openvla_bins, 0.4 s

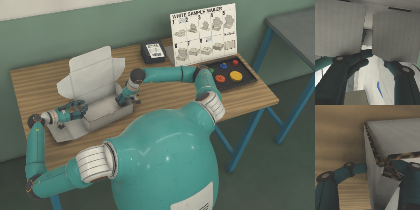R -162 -13 1748, -31 51 80, -79 33 -51, 6, tips 0 -9 124, 12 15 127, -12 14 128. L -340 11 1606, 75 -26 61, -62 -59 51, 21, tips 0 38 152, 12 4 140, -12 -4 145. Base. Camera 2123, 10 -66 -75

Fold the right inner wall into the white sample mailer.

128 127 127 128 128 128 0 128 131 127 128 124 128 128 125 127 128 128 128 128 128 128 51 128 128 128 128 128 128 128 128 128 128 128 128
